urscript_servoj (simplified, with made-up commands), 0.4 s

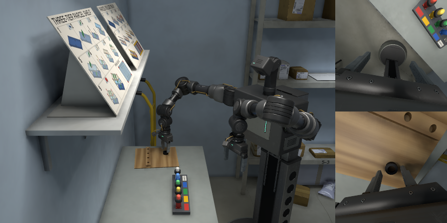R joints 94 76 -125 102 -59 -5 -72, 372 -553 44, 0 0 -100, 10 -99 0, 51. L joints 120 18 -102 134 -68 19 -153, 369 117 286, 0 0 -100, 0 -100 0, 110. Torso joints 736. Base. Camera 1267 1041 1060, -46 -80 -37, -87 50 -1
right: servoj([1.6445, 1.3304, -2.1894, 1.7830, -1.0333, -0.0938, -1.2529])
right: rq_move(137)
left: servoj([2.0997, 0.3080, -1.7870, 2.3419, -1.1800, 0.3253, -2.6677])
left: rq_move(0)
set_torso([0.736])
set_base([0.000, 0.000, 0.0000])

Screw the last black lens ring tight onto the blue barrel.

right: servoj([1.5761, 1.3044, -2.1994, 1.7459, -0.9575, -0.1021, -1.2652])
left: servoj([2.1000, 0.3088, -1.7867, 2.3436, -1.1798, 0.3249, -2.6667])
set_base([0.000, 0.000, -0.0004])
